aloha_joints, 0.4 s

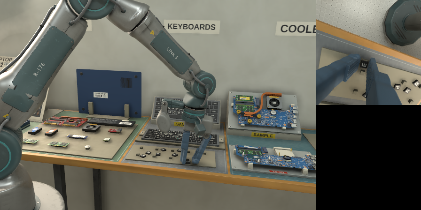R joints 30 29 103 4 54 -63, 487 -244 19, -5 9 -99, -51 85 11, 18. Torso joints 27. Base. Camera -217 -658 427, 77 58 -27, 60 -80 2
[0.517, 0.509, 1.790, 0.069, 0.935, -1.098, 0.20, 0.027, 0.000, 0.000, 0.000]

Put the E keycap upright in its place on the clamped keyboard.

[0.534, 0.580, 1.662, 0.042, 1.001, -1.251, 0.20, 0.027, 0.000, 0.000, 0.000]
